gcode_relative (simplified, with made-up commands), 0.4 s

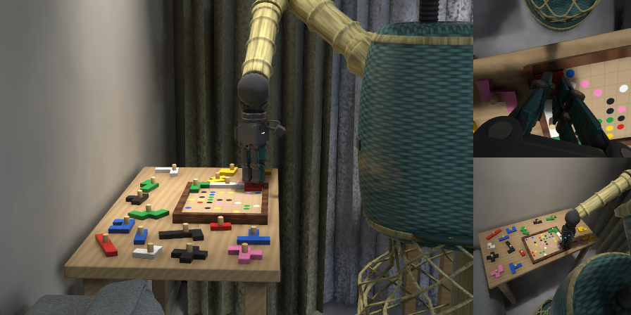R 457 -156 57, 0 0 -100, 46 89 0, 13. Camera 407 1597 502, 5 -97 -22, -100 -5 0

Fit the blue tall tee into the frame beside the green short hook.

G91 G1 X-1.0 Y42.0 Z18.9 A0.1 B-0.1 C4.9 S28.0
